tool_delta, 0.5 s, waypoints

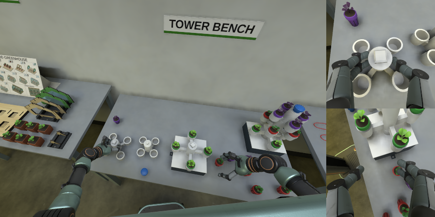R 306 754 214, -45 87 21, 43 0 90, 76, tips 0 -47 146, 12 45 147, -12 46 147. L -312 860 380, 26 74 62, 92 0 -39, 47, tips 0 32 145, 12 -32 147, -12 -32 147. Base. Head -5 52. Camera 1634, 0 79 62, 100 0 0

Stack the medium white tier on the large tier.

R500500500500500500501t500500500i500500500m500500500 L508502492499500501480t500471490i500525494m500523494 B500500500
